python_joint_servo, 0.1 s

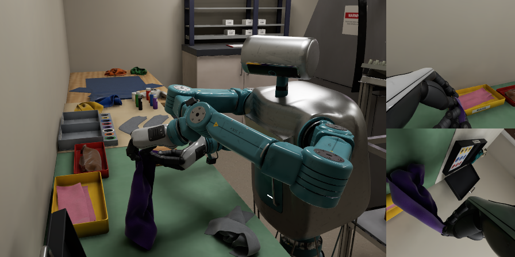R joints 113 -7 -96 106 13 -95 4, 542 111 216, 93 -37 -1, 37 92 -14, 0, tips 15 39 125, 21 48 125, 4 47 126. L joints 115 55 -84 117 67 -49 90, 582 110 230, 18 -66 -73, -98 -8 -17, 0, tips 14 -39 125, 22 -49 125, 4 -48 126. Torso joints 192. Base. Camera 701 1020 589, -27 -91 -31, -96 28 0
right.servo_j([1.964, -0.116, -1.683, 1.845, 0.227, -1.664, 0.069])
right.gripper.move(0.000)
right.move_thumb(0.015, 0.039, 0.125)
right.move_index(0.021, 0.048, 0.125)
right.move_middle(0.004, 0.047, 0.126)
left.servo_j([2.004, 0.962, -1.472, 2.037, 1.163, -0.848, 1.569])
left.gripper.move(0.000)
left.move_thumb(0.014, -0.039, 0.125)
left.move_index(0.022, -0.049, 0.125)
left.move_middle(0.004, -0.048, 0.126)
torso.move(0.192)
base.move(0.000, 0.000, 0.000)

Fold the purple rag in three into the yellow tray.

right.servo_j([1.937, -0.093, -1.652, 1.867, 0.209, -1.662, 0.047])
right.move_thumb(0.017, 0.063, 0.116)
right.move_index(0.019, 0.035, 0.119)
right.move_middle(0.005, 0.040, 0.122)
left.servo_j([2.005, 0.965, -1.471, 2.023, 1.201, -0.827, 1.519])
left.move_thumb(0.015, -0.046, 0.123)
left.move_index(0.021, -0.045, 0.124)
left.move_middle(0.005, -0.045, 0.125)
torso.move(0.191)
